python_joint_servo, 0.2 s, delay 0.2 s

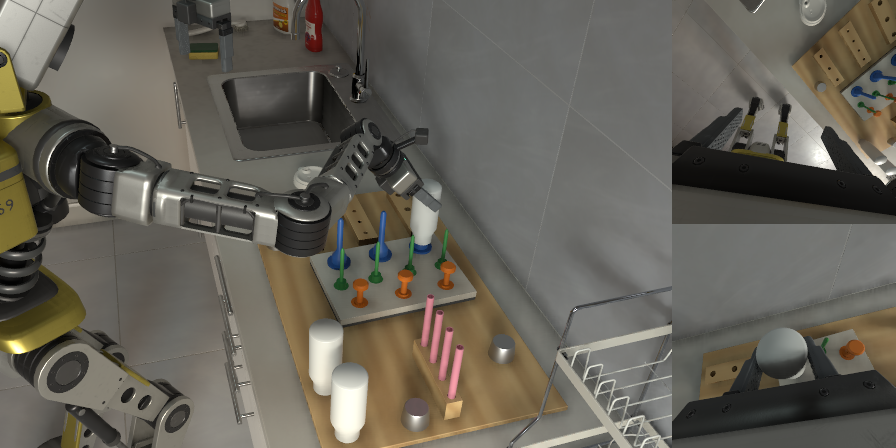R joints 74 62 -75 86 -138 69 68, 594 -465 161, 57 -42 -70, -59 -81 0, 54. L joints 134 0 -102 66 -46 98 -115, 401 -50 396, 0 0 -100, 0 -100 0, 110. Torso joints 384. Base. Camera -454 -1072 949, 63 51 -58, 64 -77 2
right.servo_j([1.290, 1.079, -1.314, 1.507, -2.417, 1.201, 1.183])
right.gripper.move(0.054)
left.servo_j([2.331, -0.004, -1.777, 1.160, -0.797, 1.707, -2.004])
left.gripper.move(0.110)
torso.move(0.384)
base.move(0.000, 0.000, 0.000)

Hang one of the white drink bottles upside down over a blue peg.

right.servo_j([1.259, 1.074, -1.321, 1.499, -2.438, 1.173, 1.207])
right.gripper.move(0.053)
